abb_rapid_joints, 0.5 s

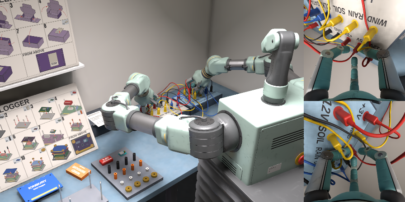R joints 87 29 -101 65 84 -49 49, 768 -200 79, 62 14 -77, 75 15 64, 23, tips 0 -21 147, 17 10 146, -17 8 146. L joints 78 28 -82 76 89 -61 27, 703 88 83, 48 -39 -79, -62 48 -62, 27, tips 0 22 146, 19 -11 146, -18 -11 146. Torso joints 369. Base. Camera -603 701 910, 78 -38 -49, -44 -90 0
T_ROB_R: MoveAbsJ [87.5,28.8,-101.0,64.7,84.0,-49.3,48.5], vmax, fine, tool0;
T_ROB_R: g_MoveTo 23.3;
T_ROB_R: Set_thumb [0.0,-20.6,146.8];
T_ROB_R: Set_index [16.8,10.3,145.9];
T_ROB_R: Set_middle [-16.9,8.0,146.0];
T_ROB_L: MoveAbsJ [78.5,28.3,-82.1,76.0,89.5,-60.6,27.2], vmax, fine, tool0;
T_ROB_L: g_MoveTo 27.4;
T_ROB_L: Set_thumb [0.0,22.2,146.2];
T_ROB_L: Set_index [18.9,-10.5,146.1];
T_ROB_L: Set_middle [-18.5,-10.5,146.0];
Set_torso [368.6];
Set_base [0.0,0.0,0.0];

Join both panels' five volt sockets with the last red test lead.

T_ROB_R: MoveAbsJ [97.8,39.6,-101.8,78.9,90.7,-57.5,50.9], vmax, fine, tool0;
T_ROB_R: g_MoveTo 61.3;
T_ROB_R: Set_thumb [0.0,-37.2,147.0];
T_ROB_R: Set_index [33.6,19.5,146.8];
T_ROB_R: Set_middle [-33.6,19.8,146.5];
T_ROB_L: MoveAbsJ [88.1,38.0,-83.9,94.1,95.2,-68.5,39.5], vmax, fine, tool0;
T_ROB_L: g_MoveTo 59.8;
T_ROB_L: Set_thumb [0.0,38.6,145.8];
T_ROB_L: Set_index [32.6,-18.8,146.1];
T_ROB_L: Set_middle [-32.9,-18.6,146.3];
Set_torso [367.4];
Set_base [-0.4,0.0,0.0];
